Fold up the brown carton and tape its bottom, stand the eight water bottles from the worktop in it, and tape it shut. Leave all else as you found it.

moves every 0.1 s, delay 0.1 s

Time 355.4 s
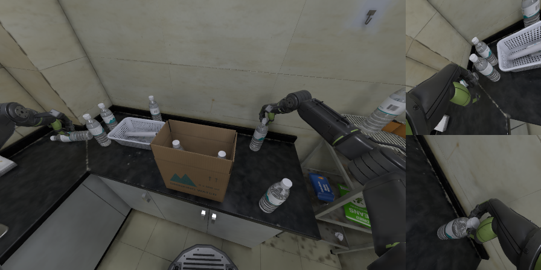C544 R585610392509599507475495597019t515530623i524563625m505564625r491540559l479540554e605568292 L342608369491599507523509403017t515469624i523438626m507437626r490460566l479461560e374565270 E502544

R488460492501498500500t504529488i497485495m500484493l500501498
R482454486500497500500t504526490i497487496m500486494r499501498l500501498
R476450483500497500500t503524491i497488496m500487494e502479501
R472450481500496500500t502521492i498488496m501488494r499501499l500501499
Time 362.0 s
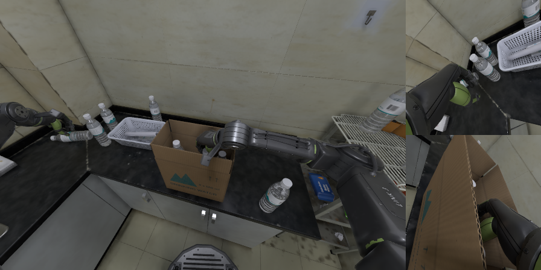C544 R505610341506599515430493571019t514529623i524563625m505564625r490543556l478542551e594573300 L342607369491599507523509403017t515469624i523438626m507437626r490460566l479461560e374565270 E502544

Rt501507498i499497499m500496498
Rt500499500i500501500m500501500
Rt500497500i500503500m500503500
Rt500495500i500505500m500505500
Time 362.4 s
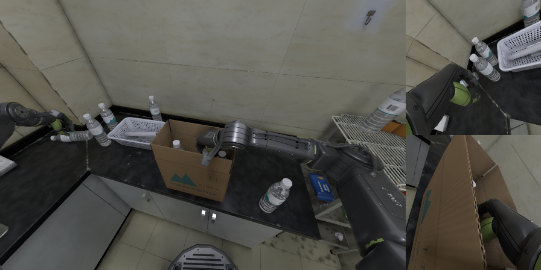C544 R505610341506599515430493571024t514527624i524565625m505566626r490543556l478542551e594573300 L342607369491599507523509403017t515469624i523438626m507437626r490460566l479461560e374565270 E502544

Rt501487500i500514500m500513499r500498504l501498502
Rt501489500i500511500m501512499r500499504l500499503
Rt501494501m501507500r500498507l500498505
Rm501501500r500499505
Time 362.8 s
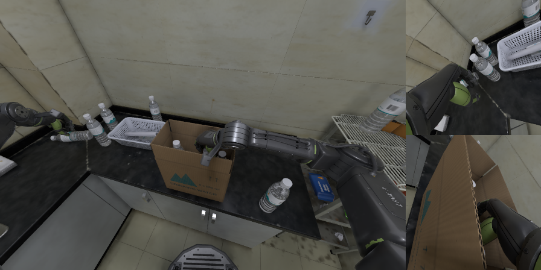C544 R505610341506599516430493571048t515515624i524577625m506579625r490541561l478540554e594573300 L342607369491599507523509403017t515469624i523438626m507437626r490460566l479461560e374565270 E502544

Rr500499505l500500502
Rm500499500r500500502l501500502
R501499498r500500502
R501497498l500500502
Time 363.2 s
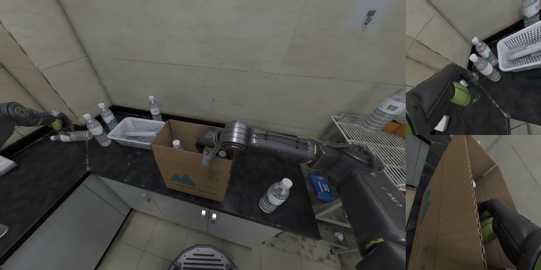C544 R505610341506599516430493571047t515516625i524578625m506578625r490540565l479540558e594573300 L342607369491599507523509403017t515469624i523438626m507437626r490460566l479461560e374565270 E502544

R501490498l500500502
R501482498
R500474498
R499468497
